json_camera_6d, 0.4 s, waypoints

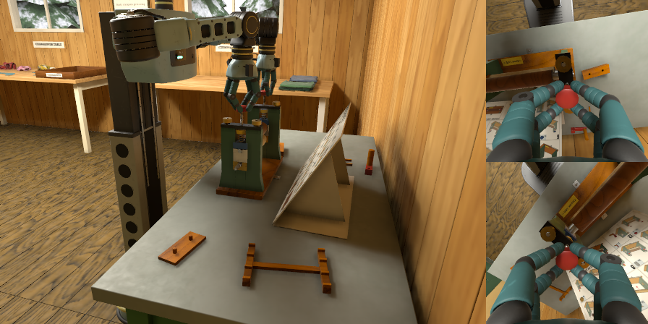R -4 -162 990, -1 93 38, 89 -16 42, 6, tips 19 -11 130, 19 12 130, -19 12 131, -19 -13 130. L 81 -261 1259, -3 93 38, 41 -33 85, 8, tips 19 12 130, 19 -12 130, -19 -12 130, -19 12 130. Base. Camera 481, 1 -93 -36
{"right": {"position": [-0.004, -0.162, 0.990], "rotation": [-0.448, -0.344, 0.825, 0.894, -0.158, 0.419], "gripper": 0.006, "thumb": [0.019, -0.011, 0.130], "index": [0.019, 0.012, 0.130], "middle": [-0.019, 0.012, 0.131], "ring": [-0.019, -0.013, 0.130]}, "left": {"position": [0.081, -0.261, 1.259], "rotation": [-0.910, -0.182, 0.373, 0.414, -0.330, 0.848], "gripper": 0.008, "thumb": [0.019, 0.012, 0.130], "index": [0.019, -0.012, 0.130], "middle": [-0.019, -0.012, 0.130], "ring": [-0.019, 0.012, 0.130]}, "base": [0.000, 0.000, 0.000]}

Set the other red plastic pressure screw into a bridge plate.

{"right": {"position": [-0.004, -0.161, 0.990], "rotation": [0.314, -0.366, 0.876, 0.950, 0.111, -0.294], "gripper": 0.000, "thumb": [0.018, -0.003, 0.127], "index": [0.021, -0.001, 0.124], "middle": [-0.017, -0.003, 0.124], "ring": [-0.017, 0.001, 0.124]}, "left": {"position": [0.080, -0.260, 1.259], "rotation": [-0.359, -0.371, 0.857, 0.933, -0.128, 0.335], "gripper": 0.000, "thumb": [0.018, 0.004, 0.127], "index": [0.021, 0.001, 0.124], "middle": [-0.017, 0.002, 0.124], "ring": [-0.017, -0.001, 0.124]}, "base": [0.000, 0.000, 0.000]}
